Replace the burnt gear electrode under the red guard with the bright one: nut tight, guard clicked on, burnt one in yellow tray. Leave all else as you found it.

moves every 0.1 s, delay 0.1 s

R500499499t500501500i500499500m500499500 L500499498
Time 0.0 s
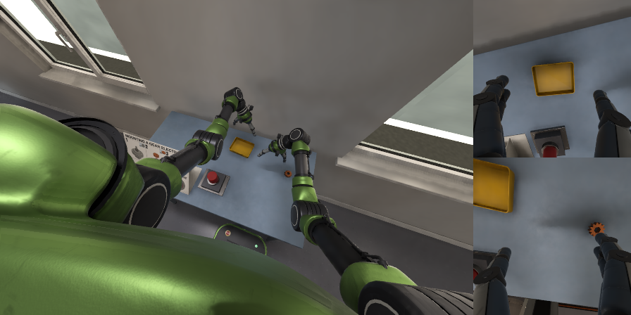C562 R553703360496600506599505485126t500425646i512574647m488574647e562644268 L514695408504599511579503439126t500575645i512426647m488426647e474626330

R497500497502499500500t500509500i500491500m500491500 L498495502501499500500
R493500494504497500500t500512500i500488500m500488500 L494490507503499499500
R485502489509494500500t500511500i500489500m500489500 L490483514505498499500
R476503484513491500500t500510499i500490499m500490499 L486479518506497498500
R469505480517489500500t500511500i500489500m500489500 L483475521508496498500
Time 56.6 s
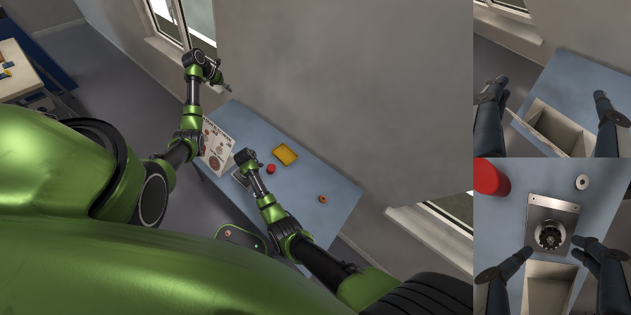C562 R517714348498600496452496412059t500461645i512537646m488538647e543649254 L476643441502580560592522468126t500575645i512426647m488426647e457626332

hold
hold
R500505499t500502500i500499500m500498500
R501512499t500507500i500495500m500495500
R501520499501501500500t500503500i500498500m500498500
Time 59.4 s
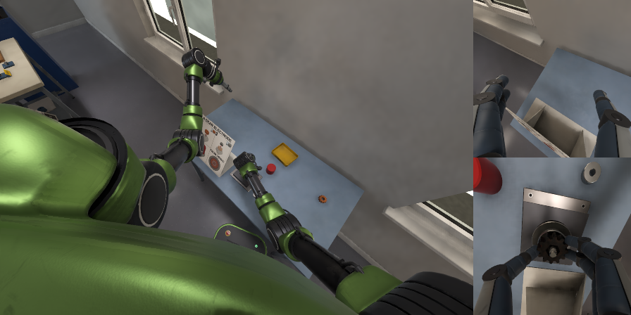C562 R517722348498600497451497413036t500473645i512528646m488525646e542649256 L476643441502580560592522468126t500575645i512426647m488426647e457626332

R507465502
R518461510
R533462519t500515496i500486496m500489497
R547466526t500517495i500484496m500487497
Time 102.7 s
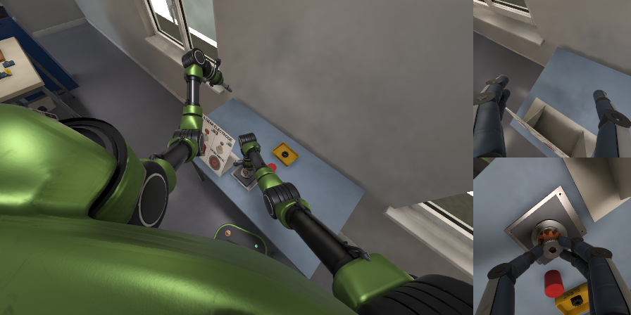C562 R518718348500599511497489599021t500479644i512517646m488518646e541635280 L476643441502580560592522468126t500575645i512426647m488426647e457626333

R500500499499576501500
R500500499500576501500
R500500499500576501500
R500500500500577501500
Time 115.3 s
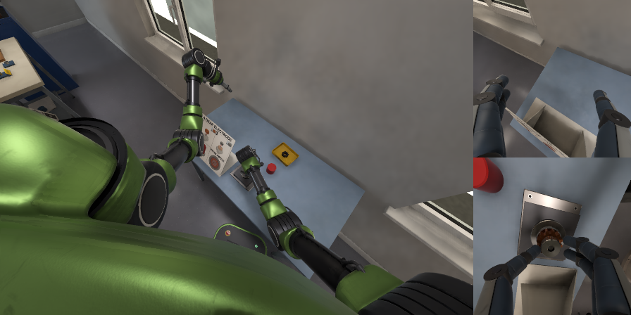C562 R517717348496599489463488408035t500474645i512525647m488525646e543648257 L476643441502580560592522468126t500575645i512426647m488426647e456626332

R501499499
hold
hold
hold
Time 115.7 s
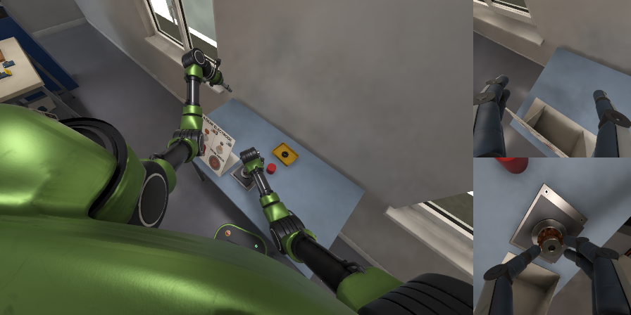C562 R517717349499599490492490401035t500474645i512525647m488525646e545649255 L476643441502580560592522468126t500575645i512426647m488426647e456626332

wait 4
R501499498
hold
hold
hold
R500500499t500504500i500495500m500495500
R500501499
R500501499500500499500t500504500i500495500
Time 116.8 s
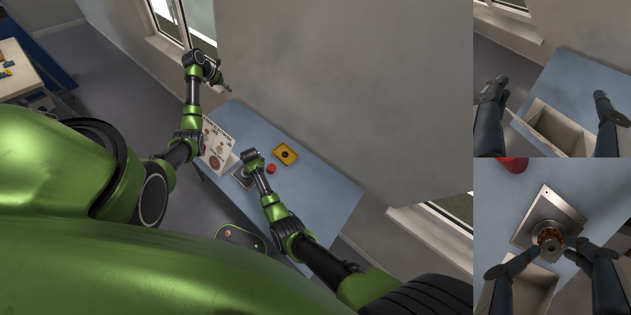C562 R518717348499599490492490401034t500474645i512525647m488525646e545650255 L476643441502580560592522468126t500575645i512426647m488426647e456626332

Rt500501500i500495500m500495500
R500501499t500499500i500495500m500495500
Ri500495500m500495500
R501501499t500503499i500497499m500498499
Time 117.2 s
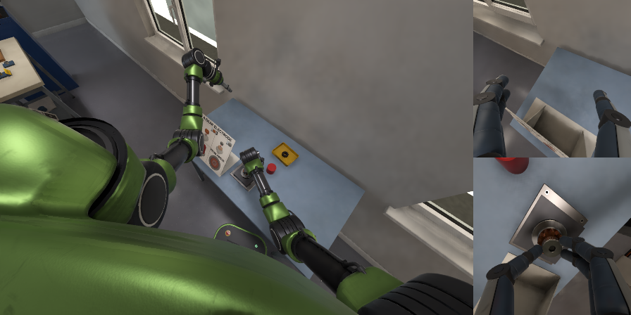C562 R517717348500599489492489401026t500476645i512519647m488519647e545649255 L476643441502580560592522468126t500575645i512426647m488426647e456626332

R501501499500502500500t500512496i500492497m500493497
R501501499500512500500t500520493i500487495m500488495
R501501499500527500500t500521492i500484494m500485495
R501500498500545500500m500485495
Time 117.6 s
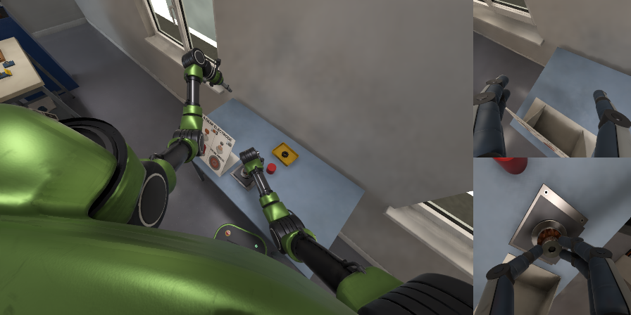C562 R517718349499599489486489402022t500479644i512518646m488518646e544649256 L476643441502580560592522468126t500575645i512426647m488426647e456626333

R501500497500560500500i500484494
R501500497500570500500m500485494
R501500497500574499500
R501500497500575499500
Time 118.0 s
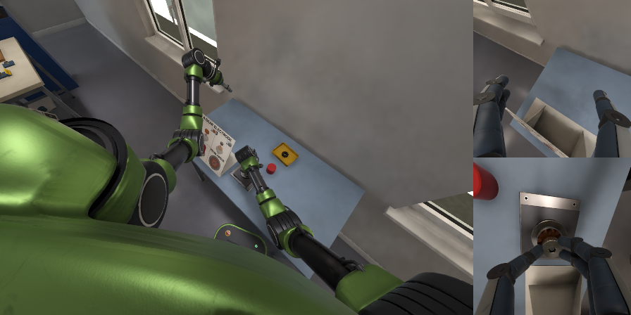C562 R517718348492599491437488423021t500479644i512517646m488517646e542647260 L476643441502580560592522468126t500575645i512426647m488426647e456626332

R501500497500576499500
R501500497500576499500
R501500497499576499500
R500500497499575499500
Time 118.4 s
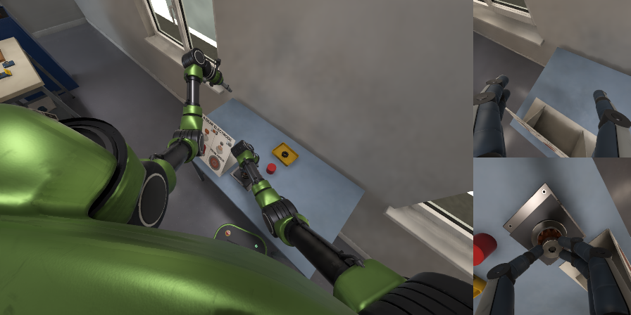C562 R518718348488599501401488507021t500479644i512517646m488517646e537640271 L476643441502580560592522468126t500575645i512426647m488426647e456626332

R500500497499575499500
R500500497499575500500
R500500498499576500500
R500500498499576501500
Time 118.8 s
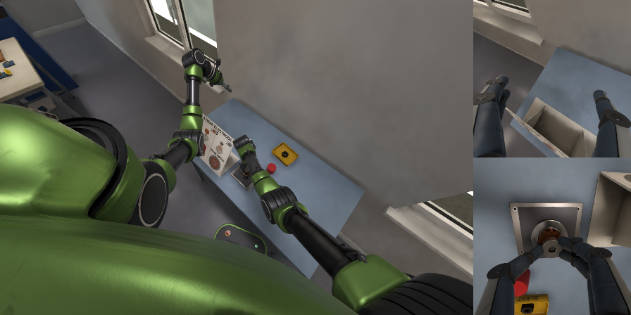C562 R518718348494599510438489578021t500479644i512517646m488517646e538634279 L476643441502580560592522468126t500575645i512426647m488426647e456626333

R499500498499576501500
R499500498499576501500
R499500499499576501500
R499500499500576502500
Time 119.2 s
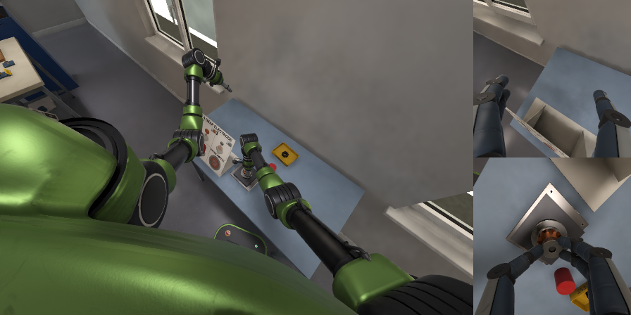C562 R518718348503599511517489598021t500479644i512517646m488517646e541635279 L476643441502580560592522468126t500575645i512426647m488426647e457626333

R499500499500576502500
R500500499501576502500
R500500499500576501500
R500500500501576501500
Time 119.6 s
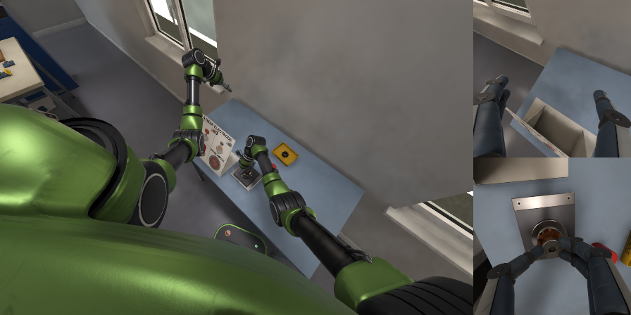C562 R517718348510599505584488552021t500479644i512517646m488517646e546642271 L476643441502580560592522468126t500575645i512426647m488426647e457626332

R500500500501576501500
R501500499502577501500
R501500499502575501500
R501500499502566501500
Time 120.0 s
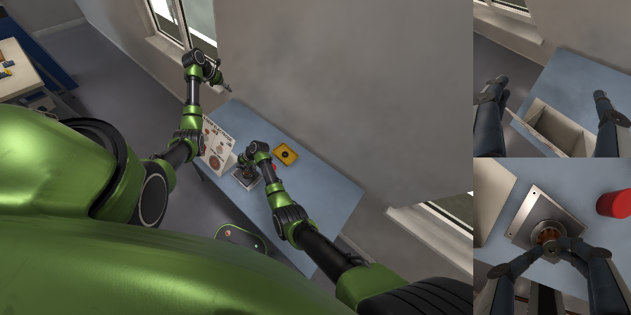C562 R517718348512599497598488482021t500479644i512517646m488517646e547646263 L476643441502580560592522468126t500575645i512426647m488426647e457626332

R500500499502553501500
R500500499502534501500
hold
hold
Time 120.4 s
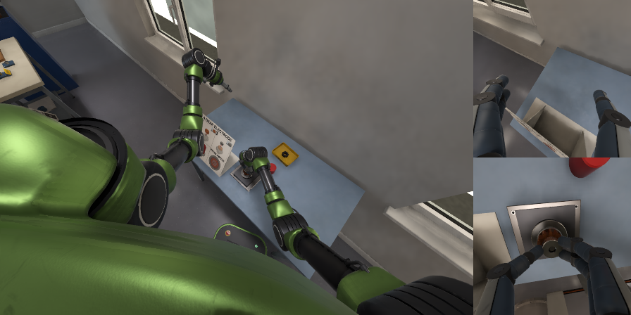C562 R517718348507599491567489427021t500479644i512517646m488517646e547649257 L476643441502580560592522468126t500575645i512426647m488426647e457626332

hold
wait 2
R500499499500500500500t500510497i500492497m500492497
R500498499500498500500t500499500i500499500m500499500
R500498499500487500500t500498500i500501500m500501500
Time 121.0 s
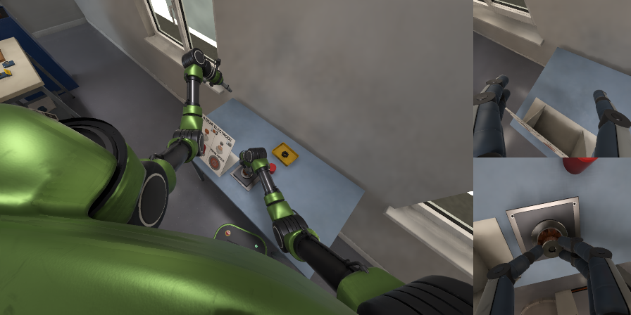C562 R517718348507599492563489423021t500479644i512517646m488517646e547649256 L476643441502580560592522468126t500575645i512426647m488426647e456626332

R500498498500473500500t500497500i500502500m500502500
R500499498500455500500t500497500i500503500m500504500
R500499498500440500500
R500499498500430501500i500502500
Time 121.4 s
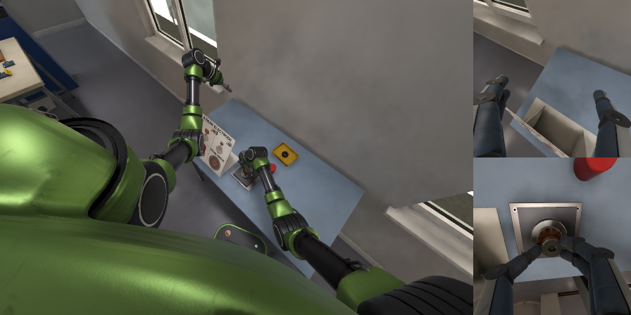C562 R517718348509599493580489441028t500475645i512520647m488520646e548649258 L476643441502580560592522468126t500575645i512426647m488426647e456626333

R500498499500426501500i500504500m500503500
R500498498500425502500m500503500
R500498498499425502500t500500501i500503500m500503500
R500498498499425501500
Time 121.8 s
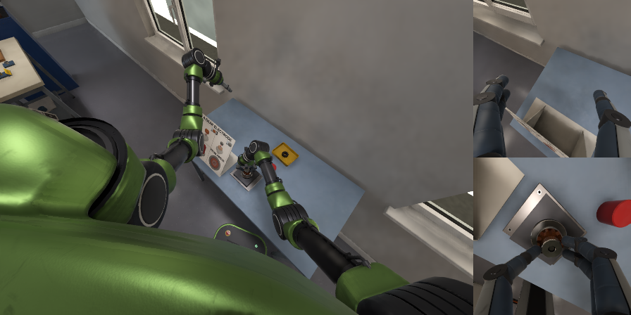C562 R517718348511599503596488525033t500474645i512524647m488524646e546643269 L476643441502580560592522468126t500575645i512426647m488426647e456626332

R501498498499424501500
R501498498499424500500
R501498497499425500500t500499500
R501497497499425500500
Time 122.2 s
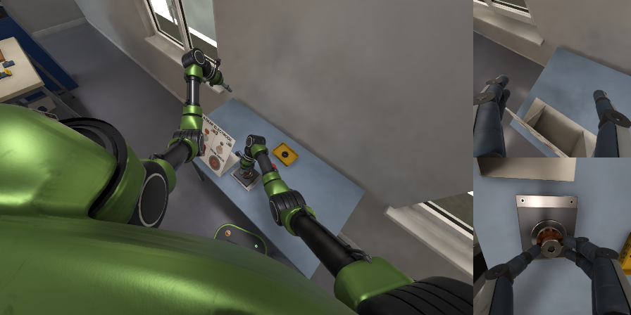C562 R518718348506599510554489583034t500474645i512525647m488525646e544638276 L476643441502580560592522468126t500575645i512426647m488426647e456626332

R501497497499425500500
R501497498499424500500
R501498498499424499500
R501498498500425499500
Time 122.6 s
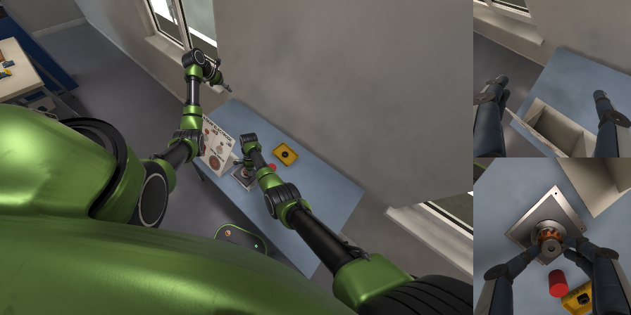C562 R518718348495599510464489593035t500473645i512525647m488525646e538634279 L476643441502580560592522468126t500575645i512426647m488426647e457626332

R501498498500425499500
R501499498500425499500
R502499499500424499500
R502499499500424499500
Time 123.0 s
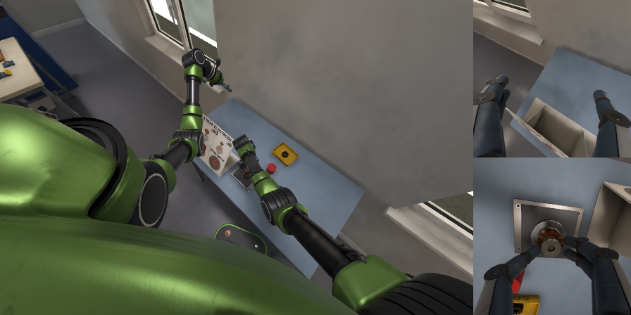C562 R517717348490599505411489545035t500473645i512525647m488525646e537637275 L476643441502580560592522468126t500575645i512426647m488426647e457626332

R502498499501424500500
R501498499501425500500
R500499499501425500500
R500499499501425500500
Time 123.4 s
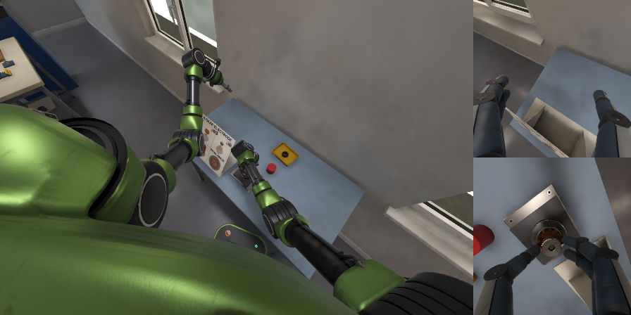C562 R518717348489599495408488463035t500473645i512525647m488525646e539644265 L476643441502580560592522468126t500575645i512426647m488426647e457626332

R501499499502426500500
R501498500502435500500
R501498500502447500500
R501498500502466500500
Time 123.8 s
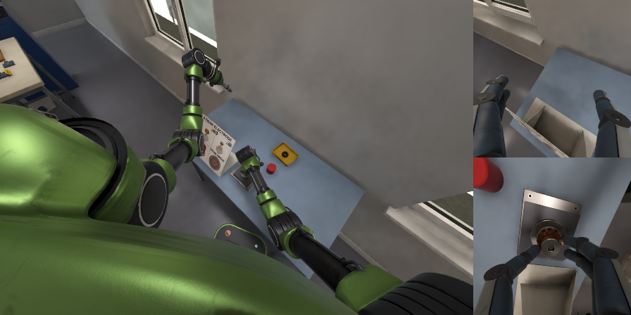C562 R517717348496599489464488408035t500473645i512525647m488525646e543648257 L476643441502580560592522468126t500575645i512426647m488426647e457626332

hold
hold
hold
hold
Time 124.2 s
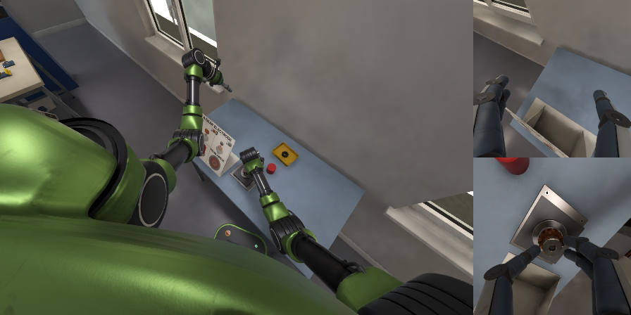C562 R517717349500599490492490401035t500473645i512525647m488525646e545649255 L476643441502580560592522468126t500575645i512426647m488426647e456626332

hold
R500500498t500505500i500495500m500496500
R500501498499500501500
R500502498t500505500i500495500m500496500
Rt500502500i500495500m500496500
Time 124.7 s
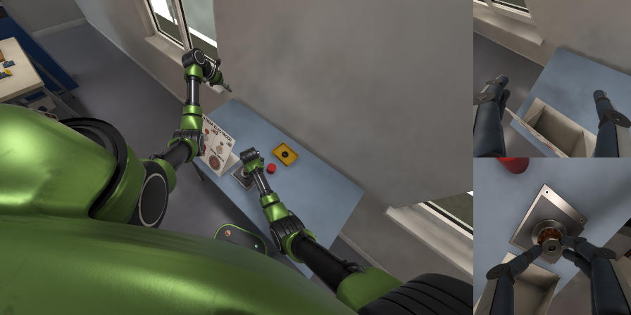C562 R517717349499599489493489401028t500477646i512521647m488522646e545649255 L476643441502580560592522468126t500575645i512426647m488426647e456626332

Rt500499500i500495500m500496500
R500501498t500499500i500499500m500496500
Rm500495500
R501502499500502500500t500508498i500494498m500496499
R501501499500513500500t500521492i500484494m500487495
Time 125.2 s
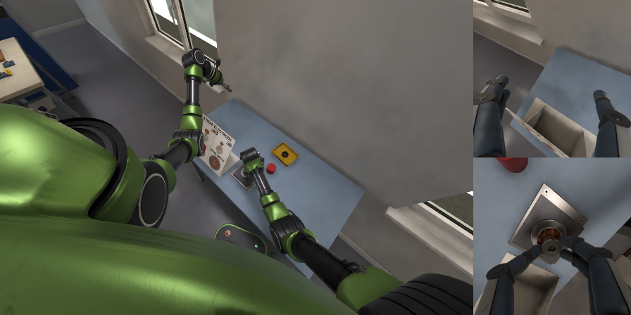C562 R517718349499599489493489401026t500476646i512519647m488518647e545649256 L476643441502580560592522468126t500575645i512426647m488426647e456626333

R501501499500527500500t500529486i500477490m500481491
R501500498500545500500t500527488i500479491m500481492
R502500497500559499500t500526488i500478491m500481492
R502500497500568499500t500528486i500476489m500478490
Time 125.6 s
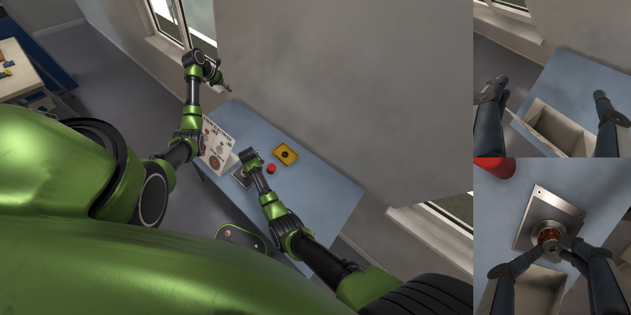C562 R517718348495599489462488408021t500479644i512518646m488517646e543648258 L476644441502580560592522468126t500575645i512426647m488426647e456626332

R501500497500572499500t500531484i500473488m500476489
R501500497500574499500t500533482i500472487m500475488
R501499496500574499500
R500499496499574499500
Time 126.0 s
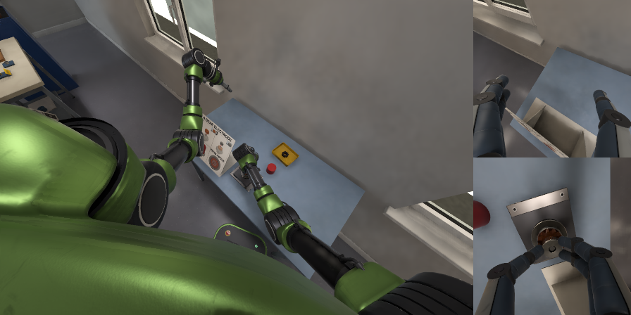C562 R517718348489599496408488463020t500480644i512517646m488517646e539643266 L476643441502580560592522468126t500575645i512426647m488426647e456626332

R500499496498574499500
R500499497498574499500
R499499497498574499500
R499499497498574499500
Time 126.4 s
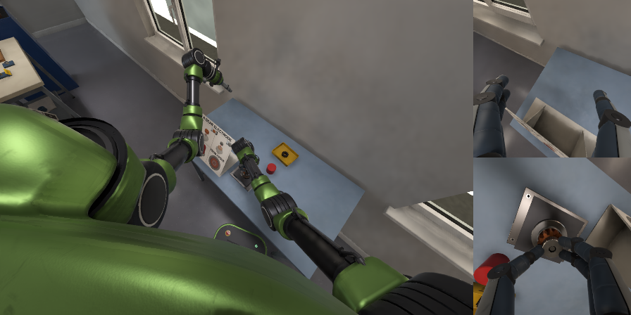C562 R517718348490599505410488543020t500480644i512517646m488517646e537637276 L476643441502580560592522468126t500575645i512426647m488426647e456626332

R499499497499574500500
R499499497499575500500
R498499498499575501500
R498499498499575501500
